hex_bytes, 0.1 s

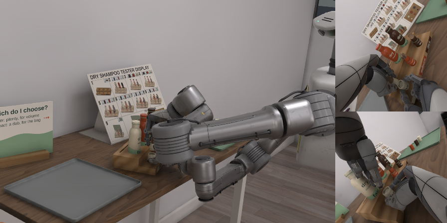R -5 616 1486, -93 28 26, 27 0 96, 11, tips 16 32 134, 18 69 135, 7 49 68, -11 46 60. L -10 561 1487, -26 96 -12, 64 8 -76, 12, tips 16 -36 134, 26 -65 135, 7 -63 135, -11 -47 60. Base. Camera 1497, 2 28 96, 100 -7 0

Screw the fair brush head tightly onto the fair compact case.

800800800800800800FFF8008008008008008008008008008008008008037FC7F2800800800FF17F2806803800800800800800800800800800800800800
